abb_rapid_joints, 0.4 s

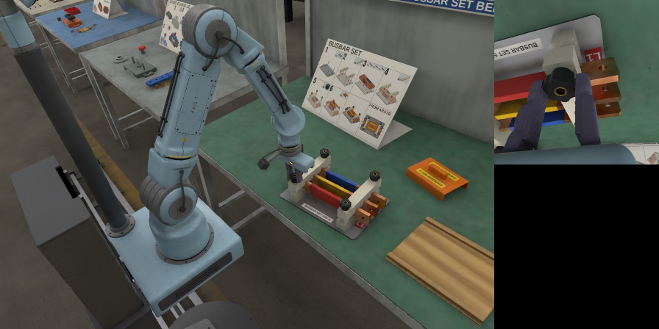R joints -2 25 -14 132 7 28 -34, 424 -57 104, 0 0 -100, -7 100 0, 29. Torso joints 564. Camera -119 -666 824, 42 65 -63, 78 -62 -12
MoveAbsJ [-2.4,25.1,-13.6,132.1,7.1,27.6,-33.7], vmax, fine, tool0;
g_MoveTo 28.6;
Set_torso [563.9];

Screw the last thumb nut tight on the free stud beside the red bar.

MoveAbsJ [-8.3,26.3,-20.8,131.2,14.0,29.3,-21.3], vmax, fine, tool0;
g_MoveTo 0.0;
